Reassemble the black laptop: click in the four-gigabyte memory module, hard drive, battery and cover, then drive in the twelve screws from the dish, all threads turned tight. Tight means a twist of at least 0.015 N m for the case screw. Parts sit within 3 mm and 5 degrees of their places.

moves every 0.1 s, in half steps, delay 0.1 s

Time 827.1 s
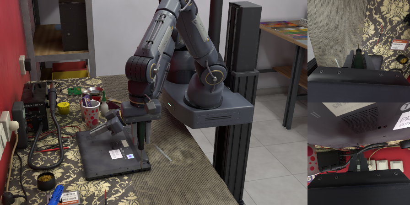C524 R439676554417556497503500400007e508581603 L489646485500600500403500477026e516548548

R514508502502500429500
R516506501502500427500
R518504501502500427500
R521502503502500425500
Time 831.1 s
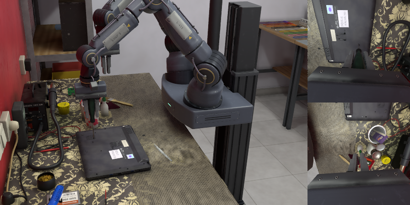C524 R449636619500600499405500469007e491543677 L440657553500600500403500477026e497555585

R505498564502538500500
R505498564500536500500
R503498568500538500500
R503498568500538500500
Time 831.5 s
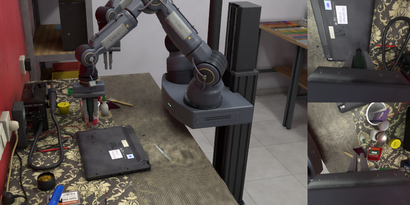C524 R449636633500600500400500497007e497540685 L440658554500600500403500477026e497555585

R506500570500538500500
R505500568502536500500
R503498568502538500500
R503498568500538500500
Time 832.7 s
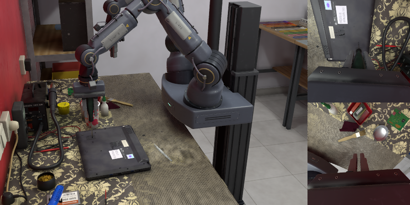C524 R451636678500600500433500574007e515538701 L440657554500600500403500477026e497555585

R505498566500538502500
R506498570500538502500
R505498568500536500500
R503498566500536500500
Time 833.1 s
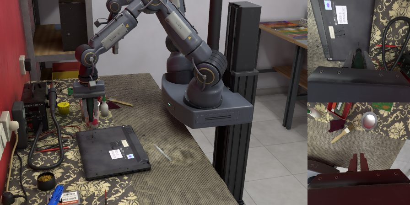C524 R452636693500600500456500590007e519538703 L440657554500600500403500477026e497555585

R503498556502532500500
R504498546502526500500
R504500524500514500500
hold
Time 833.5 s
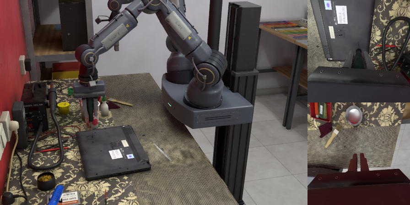C524 R452636704500600500477500597007e520538704 L440657554500600500403500477026e497555585

R502498500
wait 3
R501498496 L502498498
R501498494 L503498495
hold
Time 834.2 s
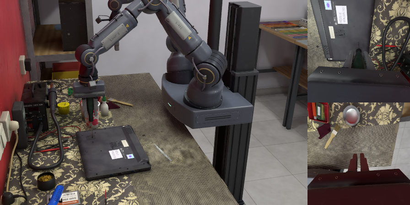C524 R452636704500600500477500597007e520538704 L440657554500600500403500477026e497555585

hold
hold
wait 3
L502506502e491508510
L502514502e489510508
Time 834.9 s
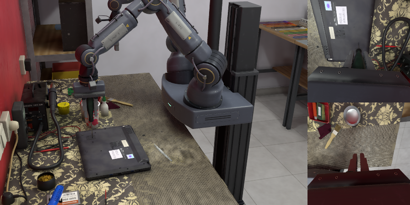C524 R452636704500600500477500597007e520538704 L440657553500600500403500477026e497555585

L500514502
L502510500
L502506500
hold
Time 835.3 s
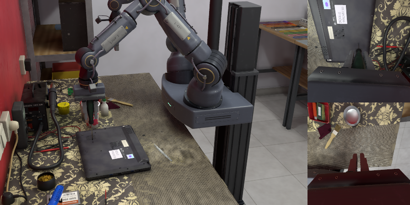C524 R452636704500600500477500597007e520538704 L440660554500600500403500477026e495556586

L502500500
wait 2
L502500500
L502502500
L502504500
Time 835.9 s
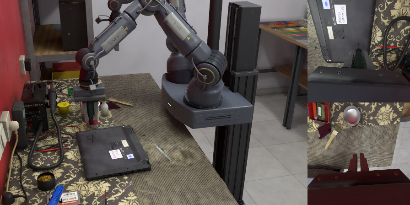C524 R452636704500600500477500597007e520538704 L440661554500600500403500477026e495557586

L502504500
hold
hold
L502488500
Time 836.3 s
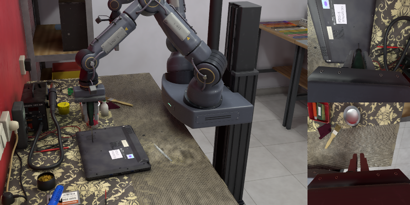C524 R452636704500600500477500597007e520538704 L440662554500600500403500477026e495557586

L499478504
R504498499 L478480528
L456490554
L441496573
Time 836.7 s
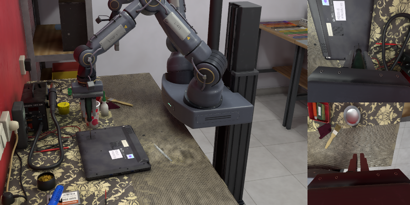C524 R452636704500600500477500597007e520538704 L435658560500600500403500477026e494558589

L436496578
L442496568
L455496556
L475498533
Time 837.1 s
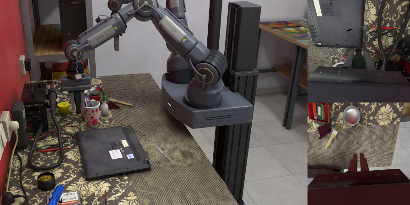C524 R452636704500600500477500597007e520538704 L422658575500600500403500477026e490565596

hold
hold
hold
L502498498
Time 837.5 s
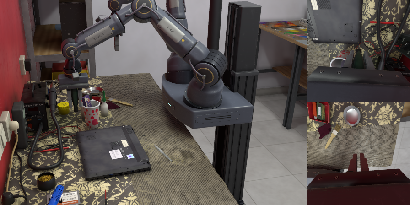C524 R452636704500600500477500597007e520538704 L421658576500600500403500477026e489565597

hold
hold
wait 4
L502506500
L504514499
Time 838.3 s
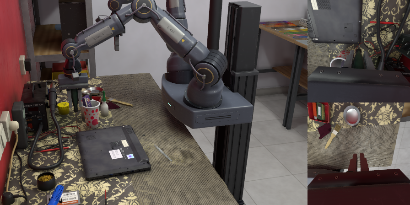C524 R452636704500600500477500597007e520538704 L421658576500600500403500477026e489566597

L504516499
L502512500
L502506500
L502502498
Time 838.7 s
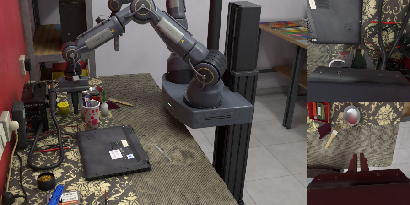C524 R452636704500600500477500597007e520538704 L421661576500600500403500477026e488567597

hold
hold
hold
L502500500
L504502499
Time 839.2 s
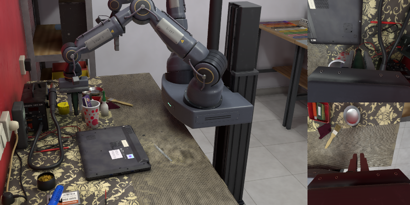C524 R452636704500600500477500597007e520538704 L421662576500600500403500477026e488567597

L504504499
L502504500
hold
hold
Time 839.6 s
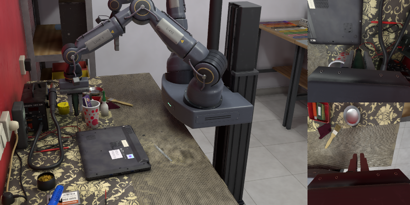C524 R452636704500600500477500597007e520538704 L421663576500600500403500477026e488567597

hold
hold
L502500500
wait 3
L502500498
hold
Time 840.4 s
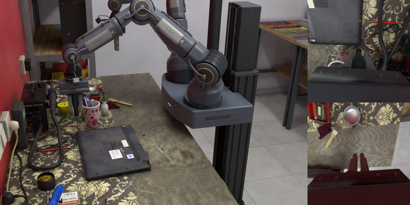C524 R452636704500600500477500597007e520538704 L421663576500600500403500477026e488567597

hold
hold
hold
L502480500
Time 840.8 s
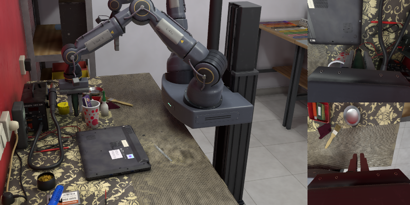C524 R452636704500600500477500597007e520538704 L421663576500600500403500477026e488567597

L504464499
L504468497
hold
hold
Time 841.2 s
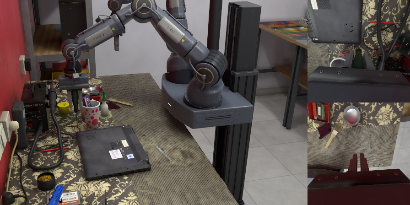C524 R452636704500600500477500597007e520538704 L421658576500600500403500477026e489565596

hold
L504498499500460500500
L504496499500420500500
L506496499500404500500e498516535
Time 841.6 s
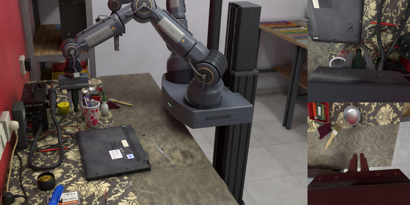C524 R452636704500600500477500597007e520538704 L421658576500600500406500466026e489565597

L506498499500402500500
L506498499500404500500
L506500499500414500500
L504500499500450500500
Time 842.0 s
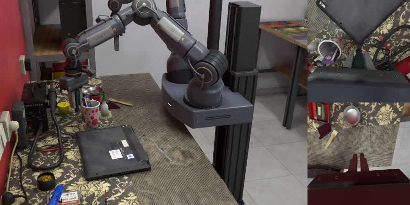C524 R452636704500600500477500597007e520538704 L422658576500600500460500408026e489569605

hold
hold
hold
hold
hold
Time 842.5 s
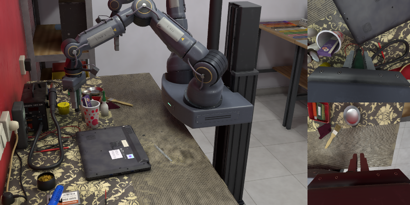C524 R452636704500600500477500597007e520538704 L422658576501600500473500404026e489570605

hold
L500508500500492502500
L498520500500486502500
L498522500500486500500
L498516498500488500500
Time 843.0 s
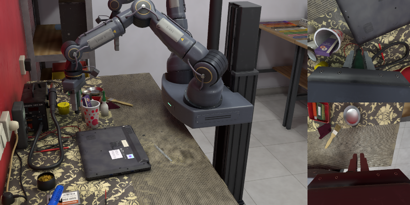C524 R452636704500600500477500597007e520538704 L422661576500600500480500402026e488572606

L500512498500492500500
L502510500500504500500
L502506500500546500500
L502504500500588500500
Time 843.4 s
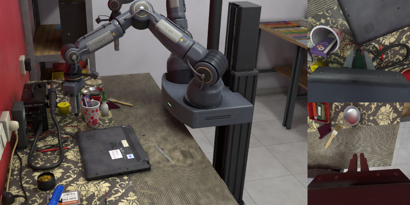C524 R452636704500600500477500597007e520538704 L421663576500600499470500405026e487572605

L502504498502608500500e500488474
L502504498502614500500
L504504497500614500500
L504504499500612500500
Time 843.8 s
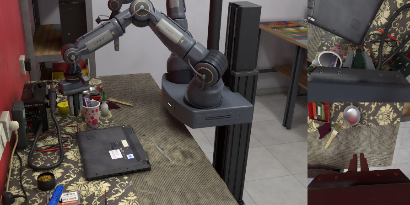C524 R452637704500600500477500597007e520538704 L421663576500600500415500447026e487570601

L504504497502612500500
L502504498502614500500
L502504498502614500500
L502504500500614500500
